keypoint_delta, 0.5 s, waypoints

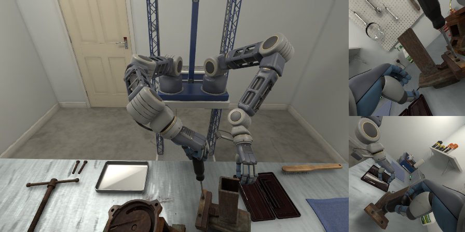R 69 400 366, 20 98 -2, 94 -19 -29, 14, tips 13 21 104, 13 58 105, 5 38 53, -9 36 47. L 236 536 396, -8 90 -42, -8 42 91, 30, tips 13 -18 105, 18 -61 105, 3 -60 105, -10 -61 102. Camera 667, 0 57 82, 100 0 0

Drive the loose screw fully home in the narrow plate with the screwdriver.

R501510501515497499487503503t502533486i506466483m500500500r500500500 L500500500501502504501498496t500500499i500499500m500500500r500500500
